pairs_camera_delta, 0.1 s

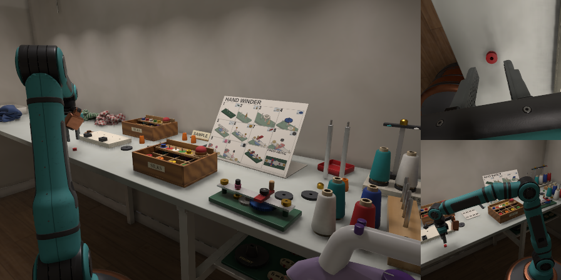R -678 -9 1393, 0 97 26, 60 -21 77, 38. Base. Camera 1220, -1 -96 -26

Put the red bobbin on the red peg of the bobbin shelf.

position x=+0 y=+8 z=+3 rotation rx=+0.1 ry=+0.0 rz=+0.0 | base forward=+0 left=+0 turn_left=+0.0
